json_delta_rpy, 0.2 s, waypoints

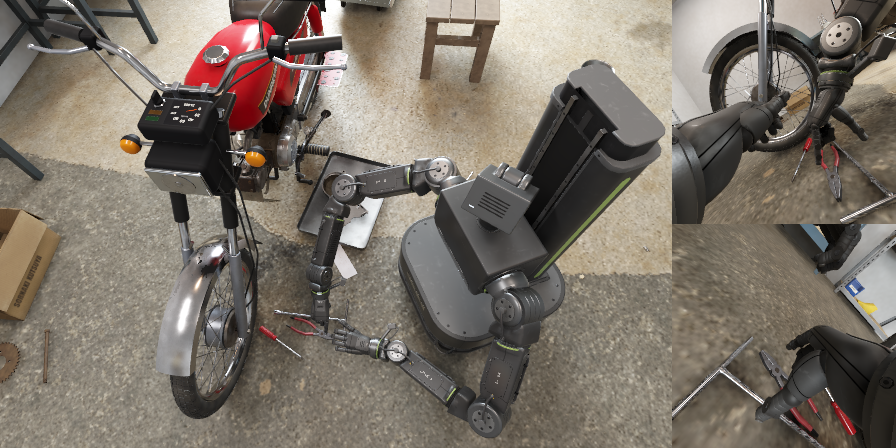R 528 -51 70, -1 5 -100, 39 92 5, 61, tips 13 -11 103, 13 89 104, 5 37 62, -8 34 55, -18 33 50. L 496 45 151, 45 -48 -76, -72 32 -62, 0, tips 54 -81 67, 19 -68 88, 4 -71 93, -11 -66 89, -27 -57 76. Base. Camera 525 388 1551, -9 -47 -88, -94 32 -7

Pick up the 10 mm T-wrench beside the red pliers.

{"right": {"position": {"x": 8.6, "y": -24.1, "z": -16.2}, "rotation": {"roll": -2.8, "pitch": -0.4, "yaw": -3.5}, "grip": 0.76, "thumb": {"thumb_x": 0.0, "thumb_y": 0.3, "thumb_z": 0.2}, "index": {"index_x": 0.2, "index_y": 0.2, "index_z": -0.3}, "middle": {"middle_x": 0.0, "middle_y": 0.0, "middle_z": 0.1}, "ring": {"ring_x": 0.0, "ring_y": 0.1, "ring_z": -0.2}, "little": {"little_x": 0.2, "little_y": 0.0, "little_z": 0.1}}, "left": {"position": {"x": 0.0, "y": 0.0, "z": -0.2}, "thumb": {"thumb_x": 0.1, "thumb_y": 0.0, "thumb_z": -0.1}, "index": {"index_x": 0.0, "index_y": 0.1, "index_z": 0.0}, "middle": {"middle_x": 0.0, "middle_y": -0.1, "middle_z": -0.1}, "ring": {"ring_x": -0.4, "ring_y": 0.0, "ring_z": -0.2}, "little": {"little_x": 0.6, "little_y": -0.6, "little_z": 0.7}}}
